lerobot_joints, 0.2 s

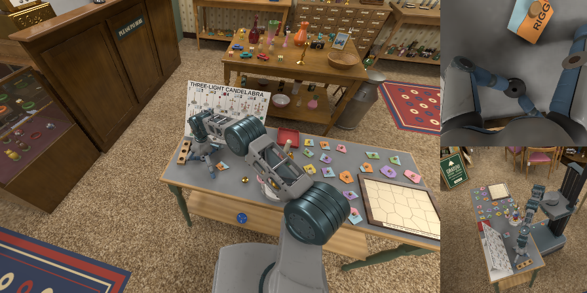R joints 11 -57 71 53 0 56 -77, 581 342 -8, 0 1 -100, -55 83 0, 30, tips 0 -25 127, 127 0 135, 0 25 127, -126 0 136. Torso joints 581. Base. Head 8 50. Camera 15 174 789, 64 9 -77, 14 -99 0
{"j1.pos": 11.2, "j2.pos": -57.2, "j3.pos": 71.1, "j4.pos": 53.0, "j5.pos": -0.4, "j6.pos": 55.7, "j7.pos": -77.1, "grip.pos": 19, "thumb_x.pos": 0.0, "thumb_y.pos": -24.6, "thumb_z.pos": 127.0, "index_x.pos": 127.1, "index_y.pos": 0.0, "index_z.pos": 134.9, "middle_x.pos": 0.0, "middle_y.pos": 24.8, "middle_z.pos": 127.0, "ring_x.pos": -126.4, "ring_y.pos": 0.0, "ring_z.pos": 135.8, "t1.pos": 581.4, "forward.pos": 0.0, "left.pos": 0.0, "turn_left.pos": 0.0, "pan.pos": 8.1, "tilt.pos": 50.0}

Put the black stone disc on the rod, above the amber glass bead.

{"j1.pos": 11.4, "j2.pos": -57.5, "j3.pos": 70.4, "j4.pos": 53.5, "j5.pos": -0.4, "j6.pos": 56.0, "j7.pos": -77.1, "grip.pos": 10, "thumb_x.pos": 0.0, "thumb_y.pos": -22.3, "thumb_z.pos": 125.9, "index_x.pos": 121.4, "index_y.pos": 0.0, "index_z.pos": 140.8, "middle_x.pos": 0.0, "middle_y.pos": 21.9, "middle_z.pos": 125.0, "ring_x.pos": -120.7, "ring_y.pos": 0.0, "ring_z.pos": 140.5, "t1.pos": 581.1, "forward.pos": -0.2, "left.pos": 0.0, "turn_left.pos": 0.0, "pan.pos": 8.0, "tilt.pos": 50.0}
